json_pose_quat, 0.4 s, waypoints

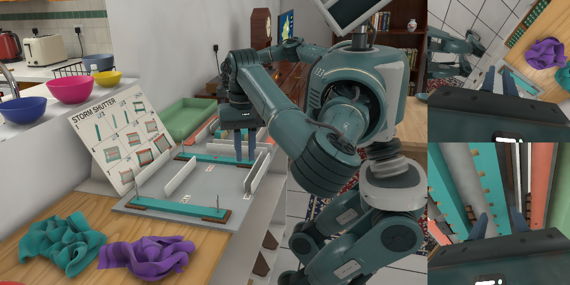R 550 -476 76, 0 0 -100, 100 4 0, 50. L 256 330 254, 0 0 -100, 91 41 0, 18. Base. Camera 44 1078 616, 33 -86 -39, -94 -34 -5
{"right": {"position": [0.550, -0.476, 0.076], "rotation": [0.000, 0.693, 0.721, 0.000], "gripper": 0.050}, "left": {"position": [0.256, 0.330, 0.254], "rotation": [0.001, -0.542, -0.840, 0.002], "gripper": 0.018}, "base": [0.000, 0.000, 0.000]}

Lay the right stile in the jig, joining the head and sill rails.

{"right": {"position": [0.550, -0.475, 0.038]}, "left": {"rotation": [0.002, -0.542, -0.840, 0.001]}}
